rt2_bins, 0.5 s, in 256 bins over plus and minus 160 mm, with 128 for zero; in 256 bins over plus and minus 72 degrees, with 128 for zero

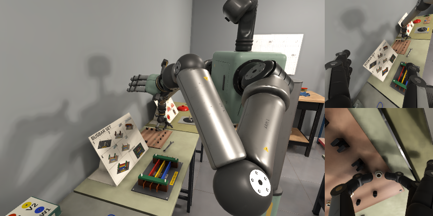R 362 -736 852, -1 -1 -100, -77 -64 2, 24, tips 0 -22 129, 23 103 129, 0 20 130, -23 102 129. L 434 46 1381, 37 -85 -37, -88 -21 -42, 126, tips 0 76 145, 23 -74 147, 0 -74 147, -23 -74 147. Base. Camera 395 782 1548, -2 -95 -31, -100 2 1

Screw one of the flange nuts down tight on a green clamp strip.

0 128 128 124 128 128 128 208 128 128 128 128 128 128 128 128 128 128 128 128 128 128 128 128 128 128 0 128 128 128 128 128 128 128 128 128 128 128 128 128 128 128
